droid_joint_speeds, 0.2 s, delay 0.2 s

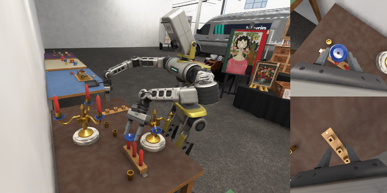R joints 86 43 -104 68 -86 74 -148, 541 -312 882, 0 0 -100, -13 -99 0, 48. L joints 99 60 -113 115 54 -76 -81, 482 322 949, 43 31 -85, 58 -82 -1, 55. Torso joints 437. Base. Camera 619 934 1418, -29 -88 -38, -95 30 4

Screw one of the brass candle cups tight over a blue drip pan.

[0.00, 0.00, 0.00, 0.02, 0.00, 0.00, 0.02, 0.57, 0.01, 0.02, 0.00, 0.02, 0.00, -0.01, 0.00, 0.55, 0.000, -0.099, -0.005, 0.49]
